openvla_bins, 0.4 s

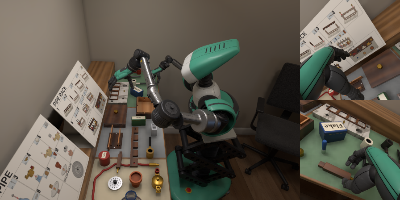R 30 -129 1570, -5 93 36, -100 -5 -3, 32, tips 15 24 124, 24 70 126, 6 70 125, -10 40 66, -21 39 59. L -154 -70 1093, -5 81 59, 100 3 4, 96, tips 15 12 123, 21 -106 124, 4 -106 125, -13 -107 122, -28 -104 102. Base. Camera 867, 5 -81 -59

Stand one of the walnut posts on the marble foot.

127 141 137 128 128 128 84 128 128 128 128 128 128 128 128 128 128 128 128 128 128 128 128 128 128 128 128 128 255 128 128 128 128 128 128 128 128 128 128 128 128 128 128 128 128 128 128
